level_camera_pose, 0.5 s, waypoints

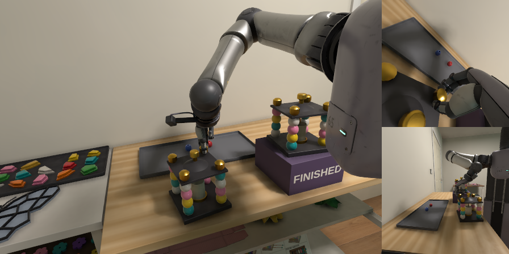R 12 286 568, 0 100 0, 3 0 100, 17, tips 12 24 104, 20 54 105, 5 53 104, -8 34 50. Base. Camera 1239, -3 36 93, 100 9 0
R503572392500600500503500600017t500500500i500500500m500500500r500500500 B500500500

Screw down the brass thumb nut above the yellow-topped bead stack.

R503572392500600500595500533003t502518494i499492498m500493497r500501497
